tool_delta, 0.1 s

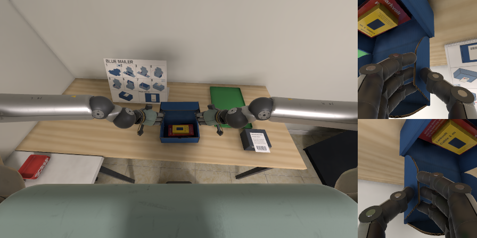R 116 521 374, -40 72 57, -82 0 -58, 5, tips 0 -13 145, 23 9 148, 0 10 147, -23 4 144. L -106 522 375, 38 72 57, -83 -1 56, 4, tips 0 12 146, 23 -11 147, 0 -10 148, -23 -5 144. Base. Head 0 56. Camera 698, 0 83 56, 100 0 0

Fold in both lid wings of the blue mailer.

R503488490489499489510t500493500i500508500m500507500r500509501 L503511490510499510511t500507499i500493500m500492499r500492501 B500500500
